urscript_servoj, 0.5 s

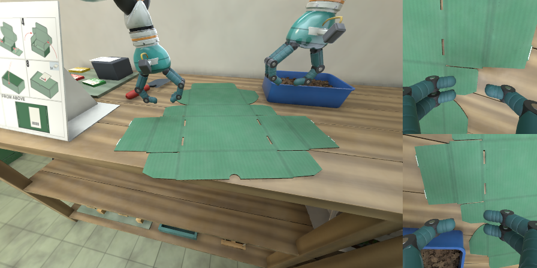R joints 85 47 -72 67 93 -82 -57, 576 -192 101, -2 10 -99, -6 99 10, 40, tips 0 -30 130, 12 27 130, -12 27 130. L joints 85 42 -81 68 94 -71 -42, 566 144 43, 0 -12 -99, -10 99 -12, 42, tips 0 31 130, 12 -28 131, -12 -28 131. Torso joints 477. Base. Head 4 40. Camera 193 6 239, 76 5 -65, 7 -100 0
servoj([1.4836, 0.8229, -1.2511, 1.1730, 1.6263, -1.4330, -0.9933]) # right
rq_move(173) # right
set_thumb([0.000, -0.030, 0.130]) # right
set_index([0.012, 0.027, 0.130]) # right
set_middle([-0.012, 0.027, 0.130]) # right
servoj([1.4837, 0.7366, -1.4090, 1.1883, 1.6454, -1.2463, -0.7383]) # left
rq_move(171) # left
set_thumb([0.000, 0.031, 0.130]) # left
set_index([0.012, -0.028, 0.131]) # left
set_middle([-0.012, -0.028, 0.131]) # left
set_torso([0.477])
set_base([0.000, 0.000, 0.0000])
set_head([0.0716, 0.7046])

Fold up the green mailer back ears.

servoj([1.3928, 0.6632, -1.2442, 0.8751, 1.5919, -1.3317, -1.1957]) # right
set_thumb([0.000, -0.030, 0.129]) # right
set_index([0.012, 0.028, 0.130]) # right
set_middle([-0.012, 0.028, 0.130]) # right
servoj([1.4446, 0.7000, -1.4130, 1.1342, 1.6235, -1.2129, -0.7647]) # left
rq_move(174) # left
set_thumb([0.000, 0.029, 0.129]) # left
set_head([0.0708, 0.7029])
